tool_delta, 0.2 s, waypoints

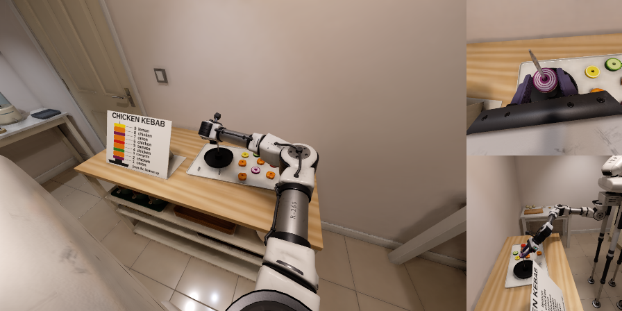R -86 449 719, 7 62 78, 100 0 -8, 49. Base. Camera 608, 0 63 78, 100 0 0

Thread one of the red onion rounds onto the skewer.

R459499533500500500495
